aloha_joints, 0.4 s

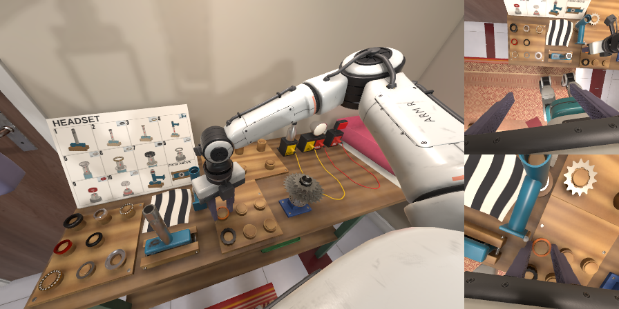R joints 109 33 -119 115 97 -68 72, 393 -133 25, 0 -1 -100, 7 -100 1, 42. L joints 153 36 -104 101 -36 105 -114, 304 154 385, 0 0 -100, 0 -100 0, 128. Torso joints 307. Base. Camera 146 -39 474, 68 -35 -64, -46 -89 0
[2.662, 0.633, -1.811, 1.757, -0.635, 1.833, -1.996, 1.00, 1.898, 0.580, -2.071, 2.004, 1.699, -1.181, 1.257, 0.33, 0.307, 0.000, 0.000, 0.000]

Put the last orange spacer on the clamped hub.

[2.663, 0.633, -1.811, 1.757, -0.635, 1.833, -1.996, 1.00, 1.987, 0.595, -2.031, 2.013, 1.800, -1.245, 1.228, 0.27, 0.307, 0.000, 0.000, 0.000]
